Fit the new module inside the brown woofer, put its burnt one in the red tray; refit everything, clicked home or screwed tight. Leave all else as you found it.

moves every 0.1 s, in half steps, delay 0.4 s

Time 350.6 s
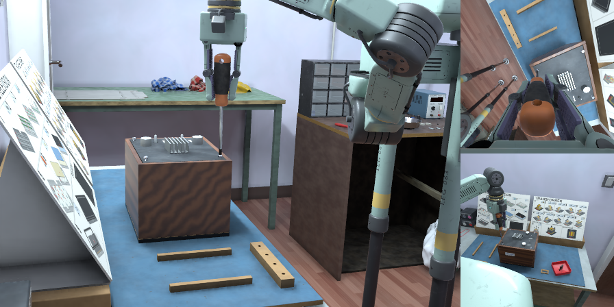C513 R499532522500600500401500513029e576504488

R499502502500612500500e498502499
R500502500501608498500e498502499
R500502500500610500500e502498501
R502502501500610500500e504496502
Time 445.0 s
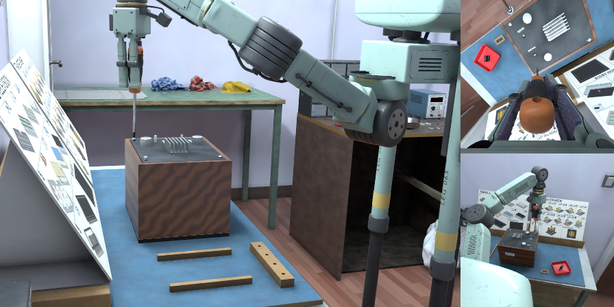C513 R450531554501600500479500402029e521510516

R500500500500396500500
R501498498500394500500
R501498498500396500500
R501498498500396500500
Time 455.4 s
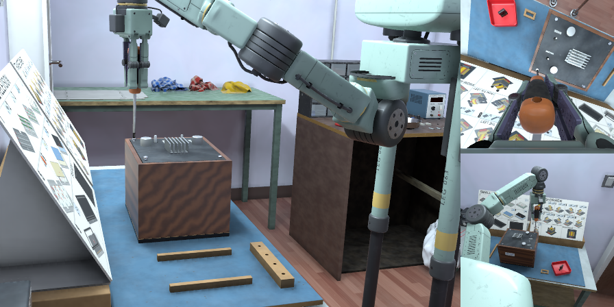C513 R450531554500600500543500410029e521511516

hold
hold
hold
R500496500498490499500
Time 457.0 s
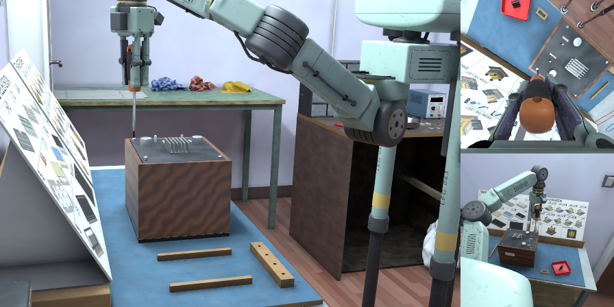C513 R450530553501600500589499455029e525504517

R500502500500394500500e501502498
R502498501500394500500e500502500
R502500501500396500500
R502498501500394500500e499502497
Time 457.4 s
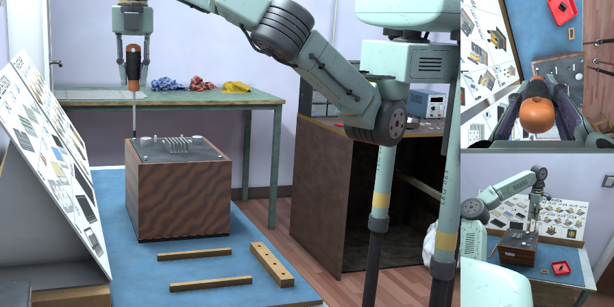C513 R451530553500600500595500530029e527502517

R502498501500392500500
R500502500500394500500e496506498
R500500500500394500500
R499500502500396500500e501498503
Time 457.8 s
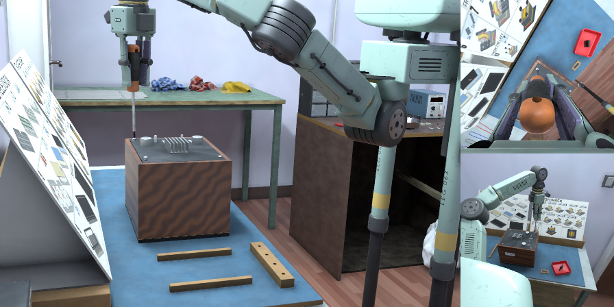C513 R451530553500600500546500589029e527501517

R501498503500394500500e497502501
R499500502500396500500
R499500502500394500500e496504500
R500498500500394500500
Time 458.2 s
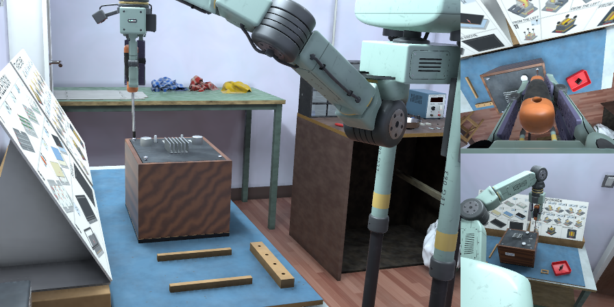C513 R451530553500600500479500598029e527502517

R500502500500400500500e501494503
R500504500500424500500e498502499
R499510502500456500500e492516494
R500508500500520500500e488520492
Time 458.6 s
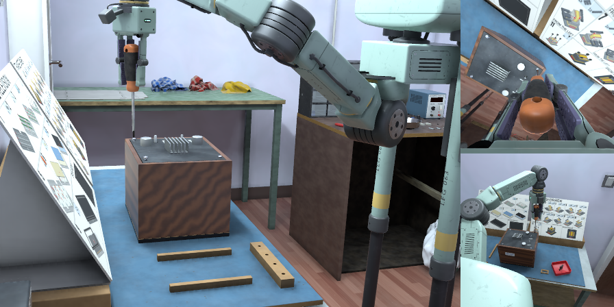C513 R451530554500600500416499555029e527502517

R500502500500578500500
R501502498500608500500
R501502498500612500500
R501502498500610500500e496512495
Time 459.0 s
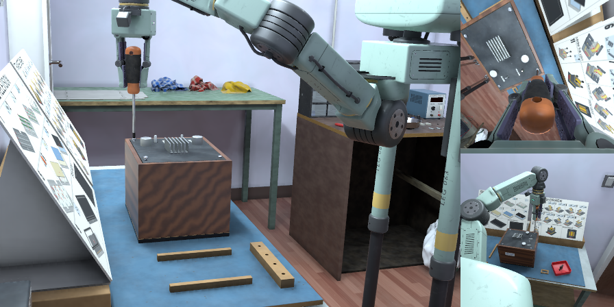C513 R451531554500600500402500520029e526504516

R501502498500612500500
R499502497501612498500
R498502499501610498500
R498502499500612500500
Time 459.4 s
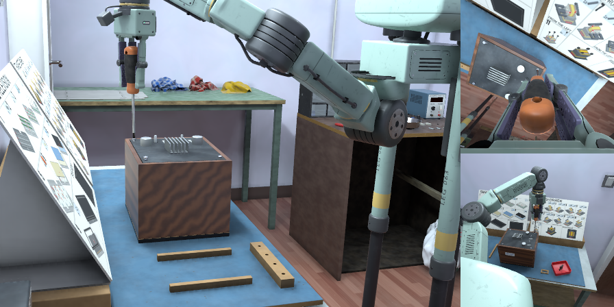C513 R451531554499600500446500584029e524507515

R500502500500610500500
R498502499500610500500e496506500
R498502499500612500500e500498500
R498502499500610500500
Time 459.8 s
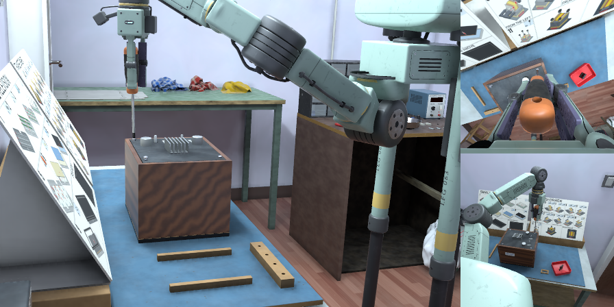C513 R451531553500600500525500597029e522511515

R498502499500610500500e499500502
R498502499500610500500e501496503
R498502499500610500500e501496503
R500502500498612499500
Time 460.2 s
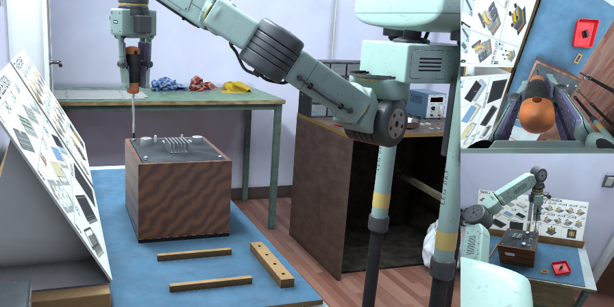C513 R451531553500600501583500556029e522511515

R499502502498610499500e499498502
R499502502498612499500
R500502500500612500500e502498501
R500502500500610500500e502498501
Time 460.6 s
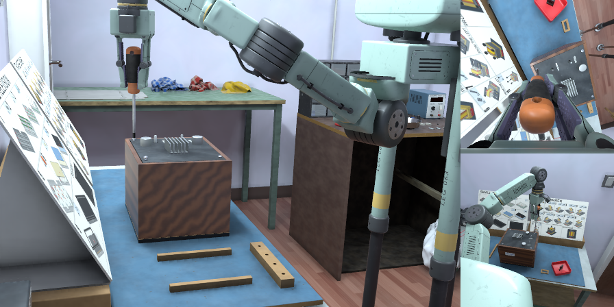C513 R450531553500600501595500469029e521511515

R500502500500612500500e502498501
R499502502498610499500e499498502
R499502502500606500500
R500502500500568500500e501500498
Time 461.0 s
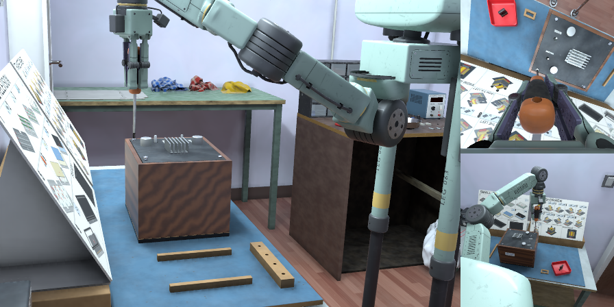C513 R450531554500600500551500414029e521511516

hold
hold
hold
R498496499500490500500
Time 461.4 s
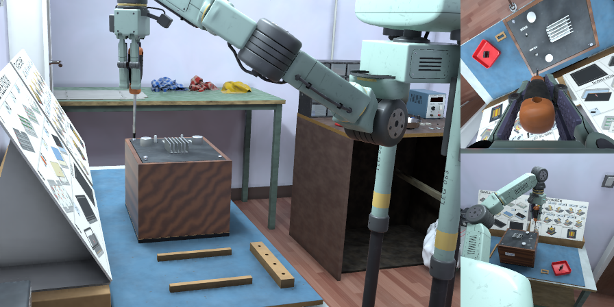C513 R450531554501600500478500402029e521511516

R498492499500474500500
R500492500497442501500
R500494500497412501500
R500498500500396500500
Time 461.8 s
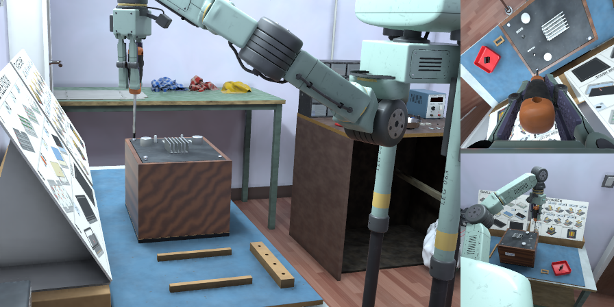C513 R450531554501600500476500403029e521511516

R501500498502396501500
R501500498500394500500
R501498498500394500500
R500498500500394500500e516476504
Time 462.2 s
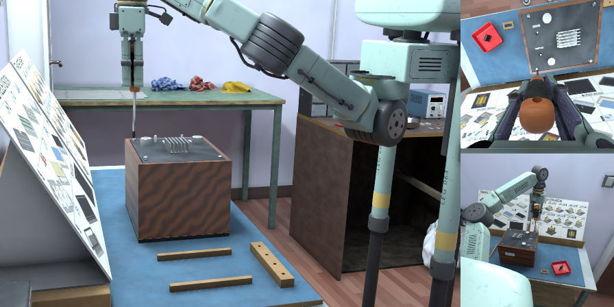C513 R450530554501600499523499403029e522508517

R501500498500394500500
R501498498500396500500
R501500498500394500500e505496498
R502500501500394500500
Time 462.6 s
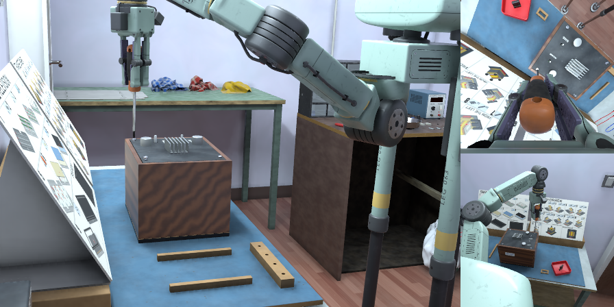C513 R450530553500600500585500447029e524505517

R502500501500394500500e501504498
R502498501499394502500e499504497
R500500500500396500500
R502500501500394500500e499502497
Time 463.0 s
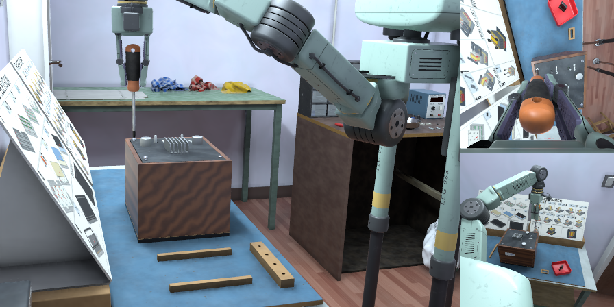C513 R451530553500600500598500521029e527502517

R502498501500394500500
R500500500500392500500e496506498
R502498501500396500500
R501500503500396500500e502496501
